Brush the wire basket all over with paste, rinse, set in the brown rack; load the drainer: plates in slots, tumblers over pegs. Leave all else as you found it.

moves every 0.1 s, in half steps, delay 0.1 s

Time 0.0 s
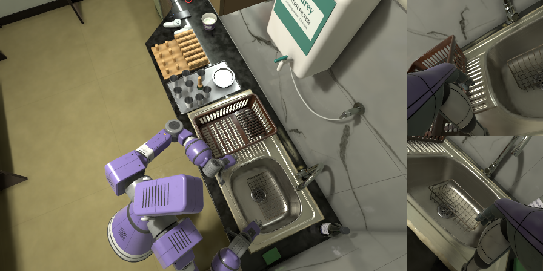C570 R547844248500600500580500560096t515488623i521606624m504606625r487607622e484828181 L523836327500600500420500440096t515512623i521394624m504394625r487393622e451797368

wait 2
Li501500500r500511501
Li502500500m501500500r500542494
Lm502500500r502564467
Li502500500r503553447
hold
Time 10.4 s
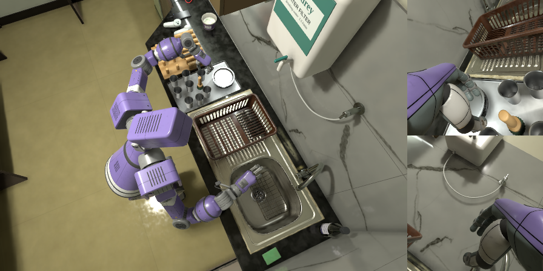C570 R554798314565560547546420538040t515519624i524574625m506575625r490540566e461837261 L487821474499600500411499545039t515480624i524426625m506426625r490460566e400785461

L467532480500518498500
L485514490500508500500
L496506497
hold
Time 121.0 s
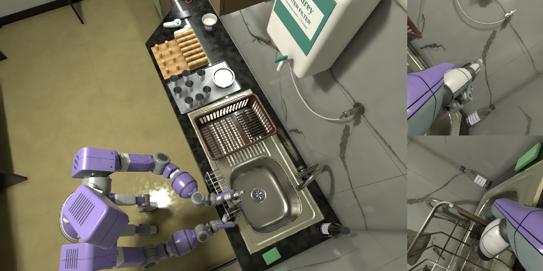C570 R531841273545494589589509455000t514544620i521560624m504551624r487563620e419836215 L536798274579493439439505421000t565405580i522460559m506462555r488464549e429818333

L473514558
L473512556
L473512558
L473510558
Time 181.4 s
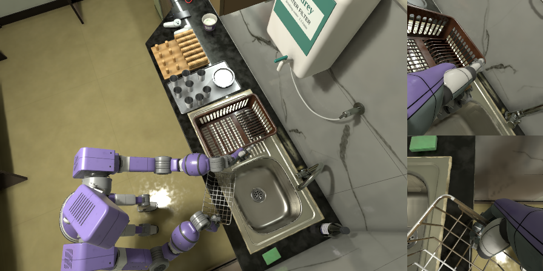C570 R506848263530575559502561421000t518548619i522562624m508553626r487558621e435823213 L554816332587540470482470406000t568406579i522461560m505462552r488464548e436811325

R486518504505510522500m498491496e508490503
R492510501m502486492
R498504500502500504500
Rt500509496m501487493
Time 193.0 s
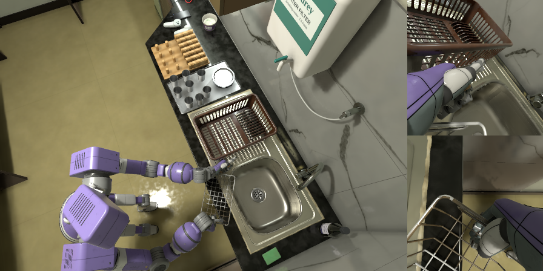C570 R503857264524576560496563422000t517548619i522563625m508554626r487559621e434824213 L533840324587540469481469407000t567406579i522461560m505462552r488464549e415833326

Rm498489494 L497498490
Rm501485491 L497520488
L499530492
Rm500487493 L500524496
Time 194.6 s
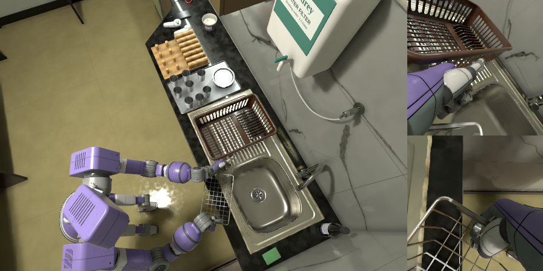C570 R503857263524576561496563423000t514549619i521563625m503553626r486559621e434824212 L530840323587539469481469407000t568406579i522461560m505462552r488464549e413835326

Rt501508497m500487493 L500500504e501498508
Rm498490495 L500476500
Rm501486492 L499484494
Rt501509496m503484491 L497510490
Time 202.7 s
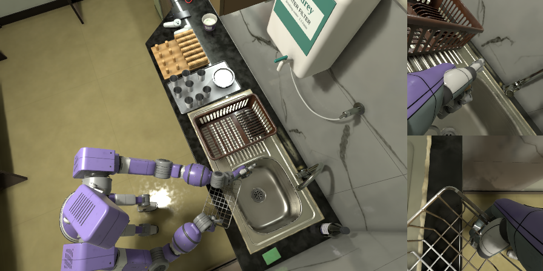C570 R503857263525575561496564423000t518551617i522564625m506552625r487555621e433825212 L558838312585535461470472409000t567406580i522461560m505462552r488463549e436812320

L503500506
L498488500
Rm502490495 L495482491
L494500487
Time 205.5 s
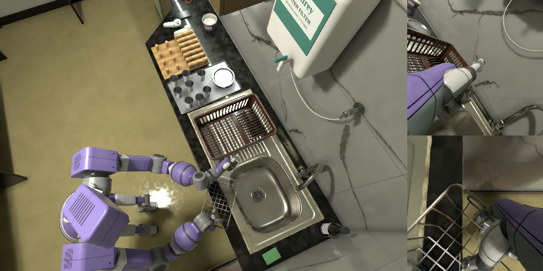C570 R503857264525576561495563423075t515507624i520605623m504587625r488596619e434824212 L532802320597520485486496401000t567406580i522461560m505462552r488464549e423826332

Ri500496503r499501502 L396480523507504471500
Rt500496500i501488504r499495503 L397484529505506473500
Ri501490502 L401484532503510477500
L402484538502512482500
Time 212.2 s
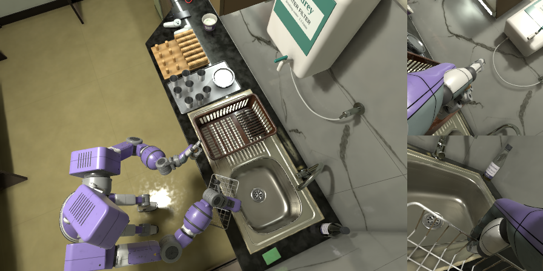C570 R529841279506600502596495472000t515539625i521552626m504551626r488553622e452797227 L493792333596494473473505404000t567406580i522461560m505462552r488464549e388834359

R506498513498478502500t501511496i499491497m500497498r500494500e503490496
R508496519498468500500t503520491i499484494m501495497e505488495
R507496521498462498500t504527486i498479490m501493495e503492492
R503496522500462498500t504528486
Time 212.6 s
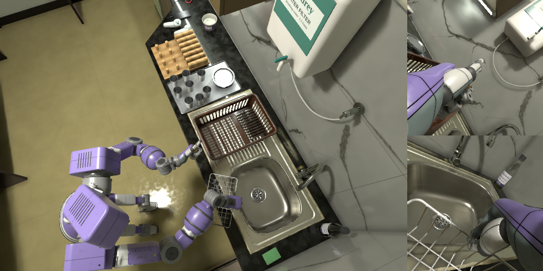C570 R530841283505600502600495493000t515542623i524550626m504549624r488548622e453795226 L493792333596494473473505404000t567406580i522461560m505462552r488464549e388833359

R500496520500462496500t504528485i495480490m500494496r501494497
R496498521499462494500m500493497r501492496
R495498521499460494500
R492498519499462494500i497480490m501494497r501496498
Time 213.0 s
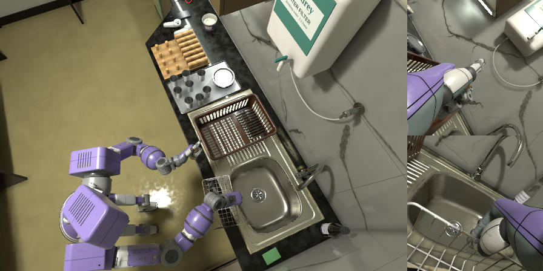C570 R530840287508600503597491522000t515544622i522549625m503547623r488544621e452796223 L493792333596494473473504404000t567406580i522461560m505462552r488464549e388833359

R490496519499462494500
R488498518499462494500
R486498518499462492500
R486498518499462492500
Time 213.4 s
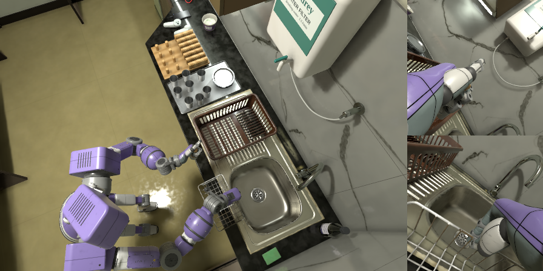C570 R527840291513599505586486549000t514545622i522550625m504548623r488545621e452797219 L493792333596494473473505404000t567406580i522461560m505462552r488464549e388833359

R484498516497462494500i497478489m501494497r500498499
R482498516495462495500t506526487e503492490
R482498514495462495500e505490491
R481498512496460497500e503490496
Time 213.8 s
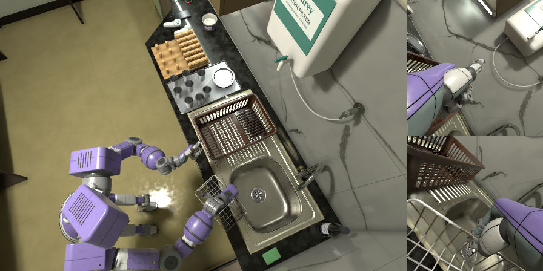C570 R524840295517598507568484571000t514545622i521550626m504548624r488545621e452796217 L493793333596494473473505404000t567406580i522461560m505462552r488464549e388833359

R479500511494462499500i497477488
R479498513494462497500
R477498511492460497500
R475498509492460497500
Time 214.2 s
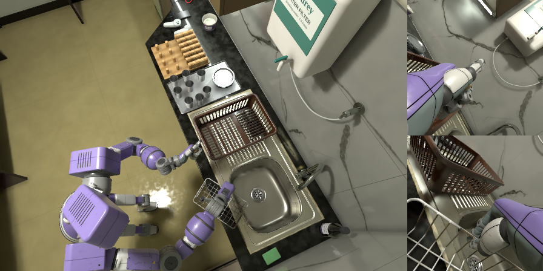C570 R519840298516598507544486589000t514545623i521550626m504548624r488545621e453795217 L493792333596494473473505404000t567406580i522461560m505462552r488464549e388833359

R475498507494462497500
R475498507494462499500
R474498505492460499500
R474496505492460497500
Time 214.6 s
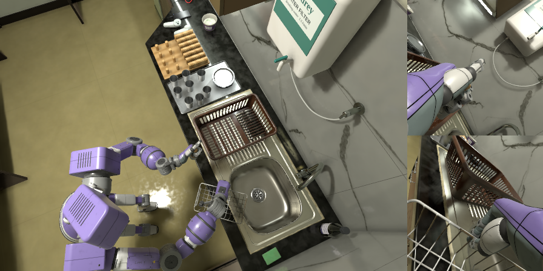C570 R514840299516598507517490598000t514545623i521550626m504548624r488545621e453795219 L493792333596494473473505404000t567406580i522461560m505462552r488464549e388833359

R474498501492462497500t507526487
R472498501494462497500
R474498499494460497500
R473498497492462497500
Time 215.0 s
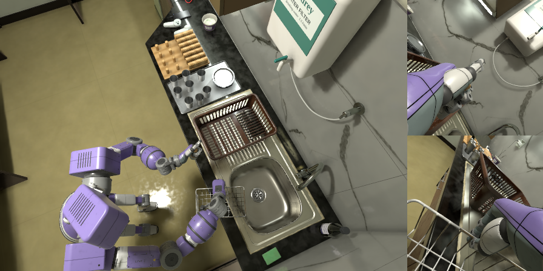C570 R508839299517598508488494599000t514545623i521550626m504548624r488545621e453794222 L493792333596494473473505404000t567406580i522461560m505462552r488464549e388833359

R475498497492462497500i497476488
R473498495492460499500
R475498495492462499500
R477498493492462497500r501499499
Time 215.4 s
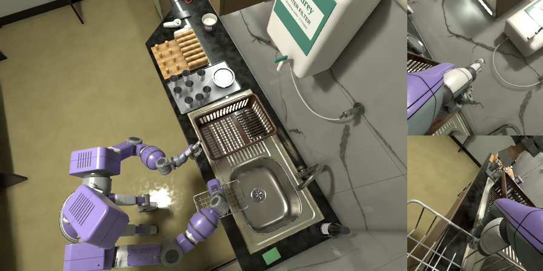C570 R503839298516598507460500592000t514544623i521550625m504548624r488545621e453792225 L493792333596494473473505404000t567406580i522461560m505462552r488464549e388833359

R477498491494462497500t507527486
R478498489494462497500
R478498489492462497500e504482518
R481498490492462497500e504480518
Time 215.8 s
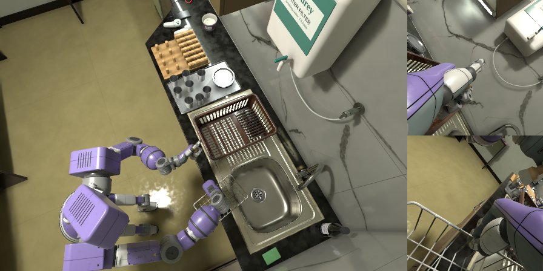C570 R498839296516598507435505576000t514544623i521550626m504548624r488545621e454790229 L493792333596494473473505404000t567406580i522461560m505462552r488464549e388833359

R482498488492462497500
R482500486492462497500
R484498486494462497500t508526486
R486500484494462497500
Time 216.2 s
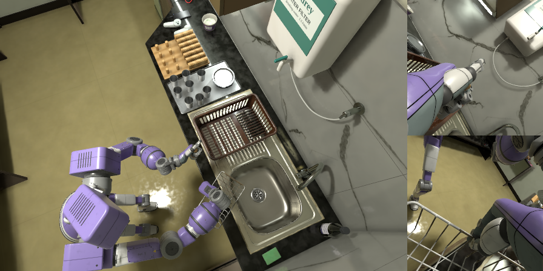C570 R494839293516598507417510554000t514544623i521550625m504548624r488545621e454788232 L493792333596494473473505404000t567406580i522461560m505462552r488464549e388834359

R488504483492462497500
R490506485492464497500i497476487
R493504489494472497500
R495502493496482499500
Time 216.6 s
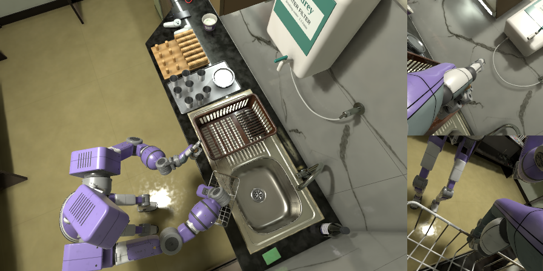C570 R492840290516598507406513531000t515544623i521550625m504548624r488545621e454786236 L493792333596494473473504404000t567406580i522461560m505462552r488464549e388834359

R499500494498492498500t508526487
Rt505528485r500499500
R500498500
hold
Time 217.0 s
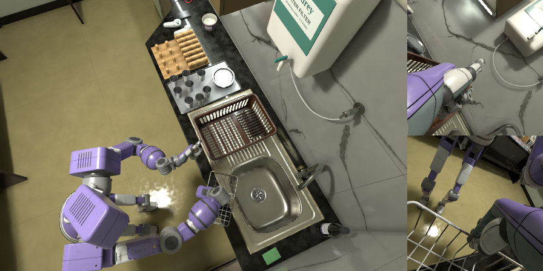C570 R491840290516598507405514527000t514545622i521550625m504548624r488546621e454786237 L493792333596494473473505404000t567406580i522461560m505462552r488464549e388834359

Rr500498499
hold
R500502500
R500508500
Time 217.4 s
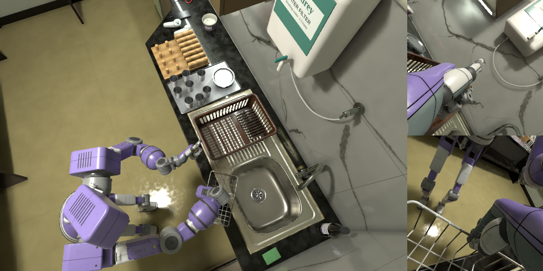C570 R491840290516598507405514527000t514545622i521550625m504548624r488546621e454786237 L493792333596494473473505404000t567406580i522461560m505462552r488464549e388834359

R500512500
R500514500
R500510500
R500506500
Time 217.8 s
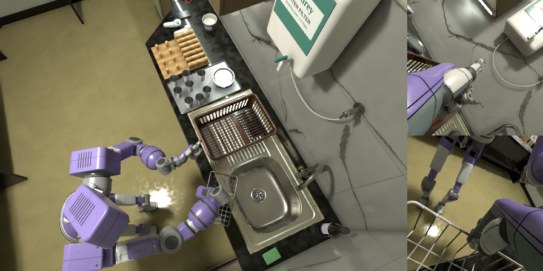C570 R491843290516598507405514527000t514545622i521550625m504548624r488546621e454787237 L493792333596494473473505404000t567406580i522461560m505462552r488464549e388834359

R500502500
hold
R500500500t506528485
hold
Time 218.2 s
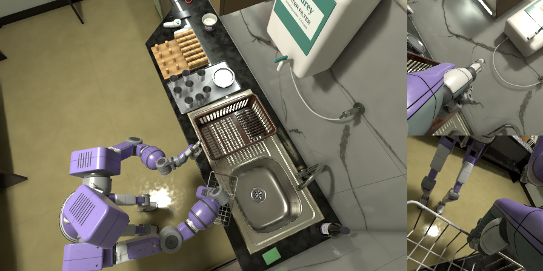C570 R491844290516598507405514527000t514545622i521550625m504548624r488546621e453788237 L493792333596494473473505404000t567406580i522461560m505462552r488464549e388834359

Rt504522489i498482491m500495497r500499499
Rt501508497i499494497m500498499r500499500
Rt500499500i500501500m500501500r500501500
Rt500498500m500501500r500501500
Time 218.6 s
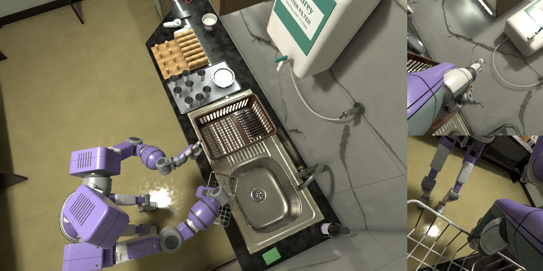C570 R491844290516598507405514527000t515544623i521551625m504549624r487546622e453788237 L493792333596494473473505404000t567406580i522461560m505462552r488464549e388834359

Rt499498500i500502500m500502500r500502500
Rt500498500i500502500m500502500r500503500
Rt500494500i500507500m500508500r500505500
Rt500489501i500513499m500511500r500513500
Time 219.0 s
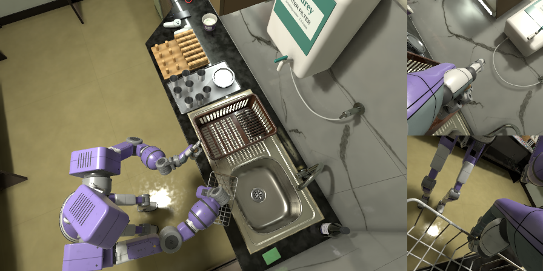C570 R491844290516598507405514527000t514541623i521554626m504552624r487550622e453788237 L493792333596494473473505404000t567406580i522461560m505462552r488464549e388834359

Ri500510500m500514501r500510500
Ri500506500m500508501r501510499
Rt501497501m500503501r500506500
hold
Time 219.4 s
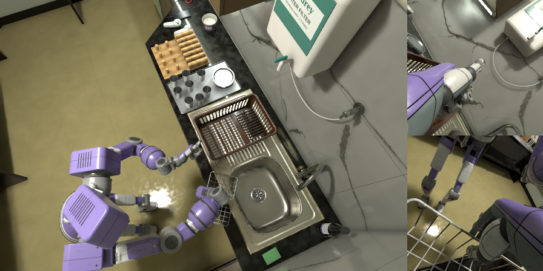C570 R491844290517598507405514527018t514531624i521564625m504564625r488562621e453788237 L493792333596494473473505404000t567406580i522461560m505462552r488464549e388834359

hold
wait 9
Rt500495500i500505500m500505500r500505500
Rt500489500i500510500m500511500r500511500
Rt500484500i500515500m500515500r500514500
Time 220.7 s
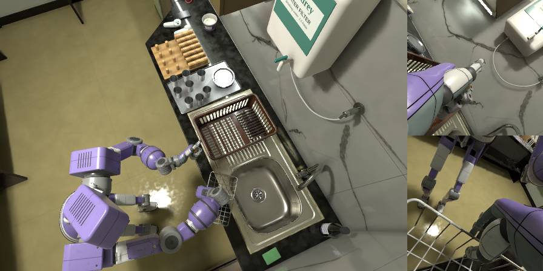C570 R491844290516598507405514527027t515526625i521568625m504568625r487568621e453788237 L493792333596494473473505404000t567406580i522461560m505462552r488464549e388834359

Rt500482500i500517500m500516500r501513501
Rt500482500i500518500m500518500r500515501
Rt500483500i500517500m500517500r500517500
Rr500514499
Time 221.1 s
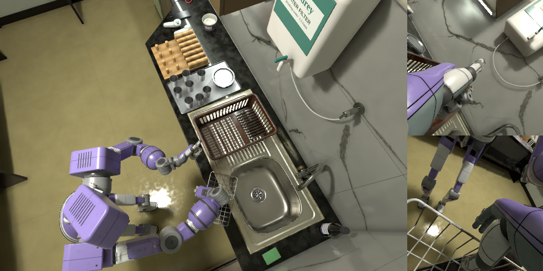C570 R491844290516598507405514527070t515505625i521590626m504589625r487587623e453788237 L493792333596494473473505404000t567406580i522461560m505462552r488464549e388834359

hold
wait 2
Rr500501500
hold
R500496500
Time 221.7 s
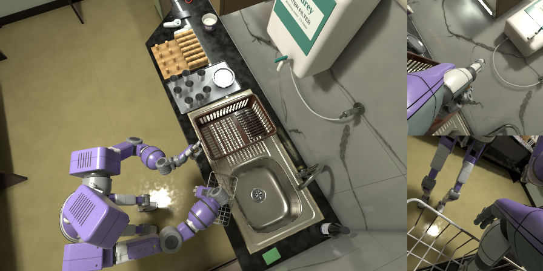C570 R491844290516598507405514527081t515498625i521595626m504595625r488596621e453788237 L493792333596494473473505404000t567406580i522461560m505462552r488464549e388834359

R500490500
R500472500
R500452500
R502442498
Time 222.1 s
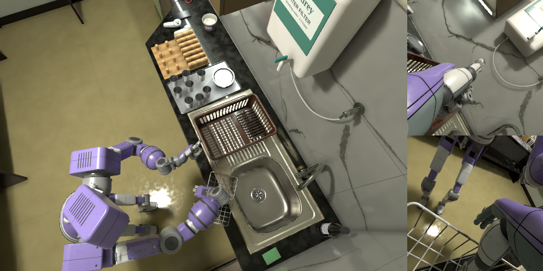C570 R491838290517598507405514527081t515498625i521595626m504595625r488596621e454785236 L493792333596494473473505404000t567406580i522461560m505462552r488464549e388834359

R501444494500506500500e508470483
R501458488502516500500
R501478476502526502500
R502494468502534502500
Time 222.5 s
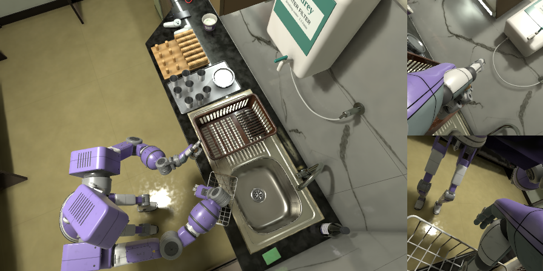C570 R492829287517598505409514538081t515498625i521595626m504595625r488596621e456782229 L493792333596494473473504404000t567406580i522461560m505462552r488464549e388833359

R504498465504538501500
R504498465504540501500
R502498466502540502500
R500500468502540502500
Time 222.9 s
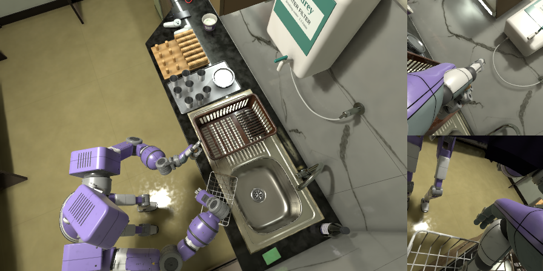C570 R492828279518598502423512563081t515498625i521595626m504595625r488596621e455786214 L493792333596494473473505404000t567406580i522461560m505462552r488464549e388833359

R501500472502538504500
R501500472502538504500
R499500472500540504500e487504447
R499500474500538504500
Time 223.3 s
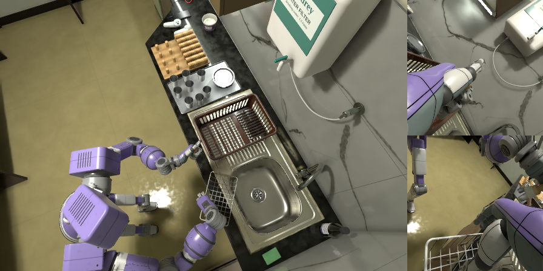C570 R492828273516599499445510583081t515498625i521595626m504595625r488596621e452789203 L493792333596494473473505404000t567406580i522461560m505462552r488464549e388833359

R499498474500538504500
R497502476501538506500
R497502476503540506500
R497500478503540506500
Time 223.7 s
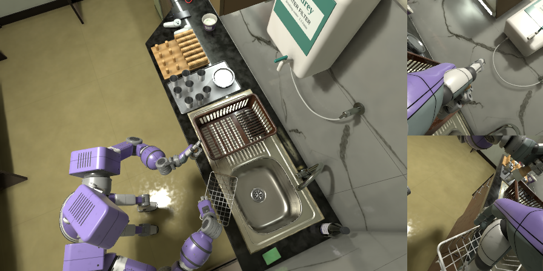C570 R491828268511599496471508595081t515498625i521595626m504595625r488596621e449790194 L493792333596494473473505404000t567406580i522461560m505462552r488464549e388833359

R495500478501540506500
R496502480501538508500
R496502480501538508500
R496502482501538508500e486496469
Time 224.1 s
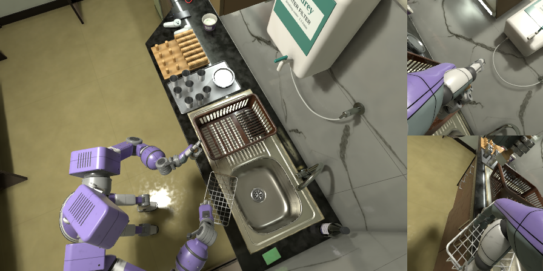C570 R490828263504600494499506600081t515498625i521595626m504595625r488596621e445791186 L493792333596494473473505404000t567406580i522461560m505462552r488464549e388833359

R496502484501538508500
R496502482501538510500
R496500482501538510500
R496502486501538510500
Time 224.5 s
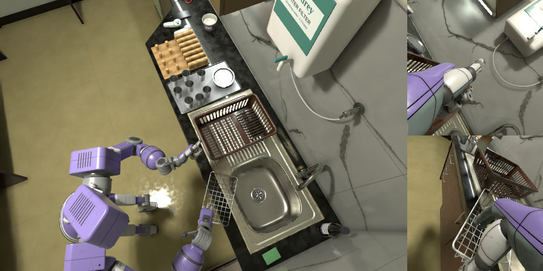C570 R489829260496600495527506596081t515498625i521595626m504595625r488596621e442790181 L493792333596494473473505404000t567406580i522461560m505462552r488464549e388833359

R496504486501538510500
R496504486501538510500
R496502486501538510500
R497502488501536510500
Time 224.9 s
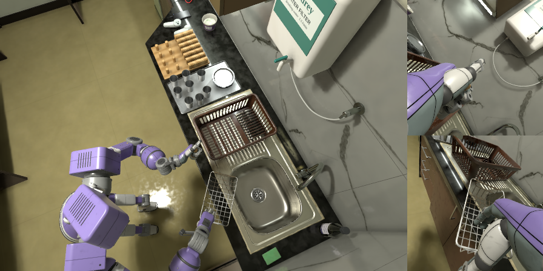C570 R488829257487599498553508585081t515498625i521595626m504595625r488596621e440791177 L493792333596494473473505404000t567406580i522461560m505462552r488464549e388833359

R497504488501538512500
R497504490501530510500
hold
hold
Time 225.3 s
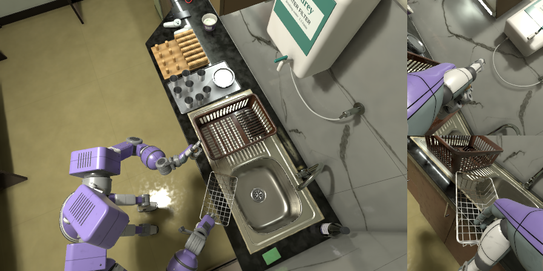C570 R487830255481598502568511572081t515498625i521595626m504595625r488596621e438791175 L493792333596494473473505404000t567406580i522461560m505462552r488464549e388833359

R498500500500500500500
hold
R500500500
R500500498502508502500
